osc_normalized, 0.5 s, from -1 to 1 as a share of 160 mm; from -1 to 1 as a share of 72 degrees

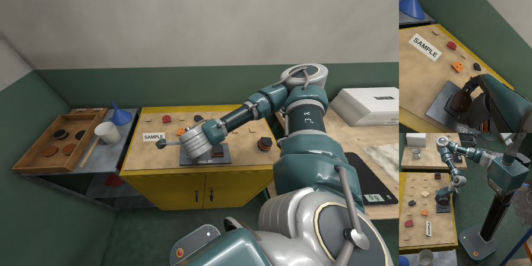R 414 -153 65, 0 -1 -100, 91 -41 0, 48, tips 15 15 124, 24 78 125, 6 78 125, -10 43 56, -22 42 51. Base. Head -27 51. Camera 121 -39 559, 56 -28 -78, -45 -89 0

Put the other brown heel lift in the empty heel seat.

[-0.002, -0.002, -0.069, 0.000, 0.000, 0.000, 0.31, 0.000, 0.000, 0.000, 0.000, 0.000, 0.000, 0.000, 0.000, 0.000, 0.000, 0.000, 0.000, 0.000, 0.000, 0.000, 0.000, 0.000, 0.000, 0.000, 0.000]
